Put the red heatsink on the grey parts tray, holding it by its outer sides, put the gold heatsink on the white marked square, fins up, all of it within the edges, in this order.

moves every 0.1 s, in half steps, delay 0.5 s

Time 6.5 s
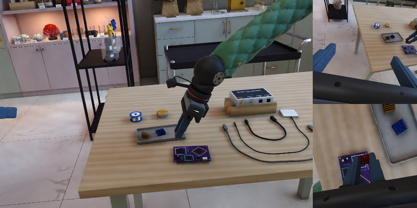C524 R512604430456590499499500600018e649501457 L417550370524546586596502472110e442605234

R498502512
hold
hold
R501498497
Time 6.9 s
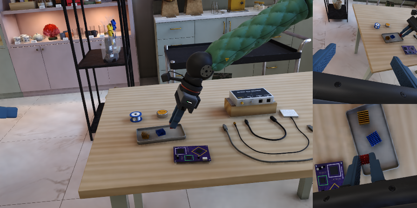C524 R509607445456590497495501600018e649505459 L417550370524546586596502472110e442605234

hold
hold
R501496497
hold
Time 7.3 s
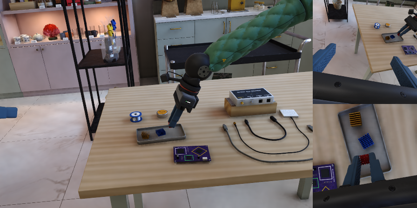C524 R509608447456590497494500600018e649507460 L417550370524546586596502472110e442605234

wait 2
R502508499
R502520499
R502528499
R502528499
R502522499
R502512499
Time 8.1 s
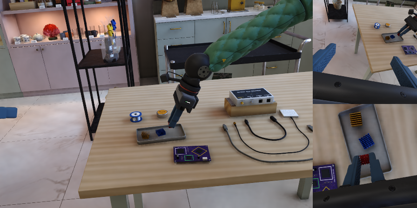C524 R509608447456590497494500600018e648507460 L417550370524546586596502472110e442605234

R501504497502502499500
hold
R501498497500500500500
hold
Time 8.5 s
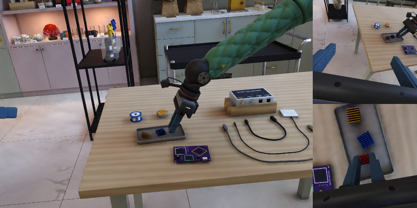C524 R509615447456590497494500600018e646508460 L417550370524546586596502472110e442605234

hold
R502498499500500500515
hold
hold
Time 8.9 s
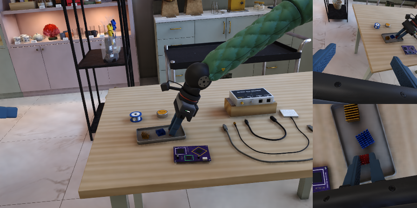C524 R509616447456590498495500600018e645508460 L417550370524546586596502472110e442605234

hold
hold
hold
R502486499
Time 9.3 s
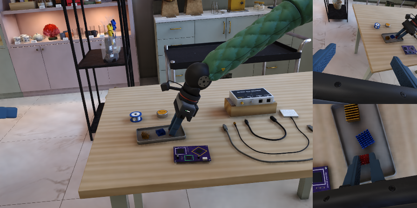C524 R509616447456590497495500600026e645508460 L417550370524546586596502472110e442605234

R499472498
R495452498
R483442496501500502510
R451454492502500504500e454496498
R422474489500500504500e419502497
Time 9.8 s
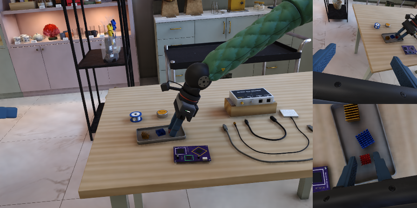C524 R509616447456590497495500600033e646508460 L417550370524546586596502472110e442605234

R413494488500500504500e408506497
R424502490500500504500e414508497
R449504491500500504500e435510499 L503494497
R469502493e452512500 L505494496
